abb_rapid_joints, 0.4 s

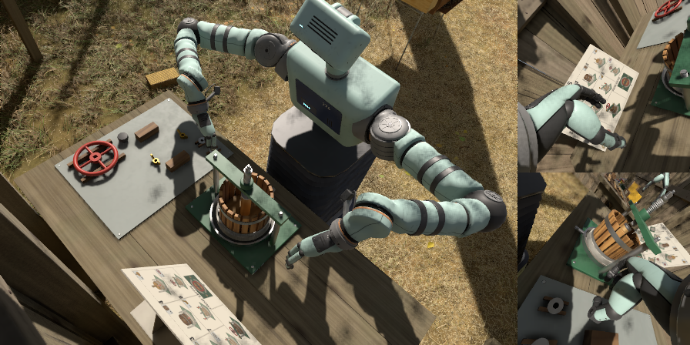R joints 51 79 -28 131 113 -71 8, 435 -179 99, 2 1 -100, 33 94 1, 20, tips 13 17 91, 14 61 91, 5 37 62. L joints 95 99 -58 110 123 -76 36, 541 311 258, 0 -1 -100, -92 40 0, 66, tips 13 0 105, 17 -79 106, 4 -79 105. Torso joints 123. Base. Camera 870 415 1042, -43 -36 -83, -73 68 8
T_ROB_R: MoveAbsJ [50.8,79.4,-27.9,131.0,112.9,-70.8,7.8], vmax, fine, tool0;
T_ROB_R: g_MoveTo 19.7;
T_ROB_R: Set_thumb [13.3,16.7,90.9];
T_ROB_R: Set_index [13.8,61.4,91.4];
T_ROB_R: Set_middle [5.1,36.5,62.3];
T_ROB_L: MoveAbsJ [95.4,99.4,-57.7,110.0,122.6,-76.4,36.3], vmax, fine, tool0;
T_ROB_L: g_MoveTo 66.4;
T_ROB_L: Set_thumb [12.7,-0.1,104.6];
T_ROB_L: Set_index [17.5,-79.0,105.6];
T_ROB_L: Set_middle [3.8,-79.2,105.4];
Set_torso [122.6];
Set_base [0.0,0.0,0.0];

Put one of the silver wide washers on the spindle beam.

T_ROB_R: MoveAbsJ [43.7,77.9,-27.5,128.3,121.5,-74.0,-14.7], vmax, fine, tool0;
T_ROB_R: g_MoveTo 19.8;
T_ROB_R: Set_thumb [13.6,16.3,90.2];
T_ROB_R: Set_index [13.2,61.7,91.6];
T_ROB_R: Set_middle [5.1,36.5,62.4];
T_ROB_L: MoveAbsJ [95.2,99.2,-57.6,108.3,124.2,-77.1,33.5], vmax, fine, tool0;
T_ROB_L: Set_thumb [12.6,0.1,104.5];
T_ROB_L: Set_index [17.7,-79.4,105.4];
T_ROB_L: Set_middle [3.7,-79.5,105.1];
Set_base [0.0,0.1,0.0];
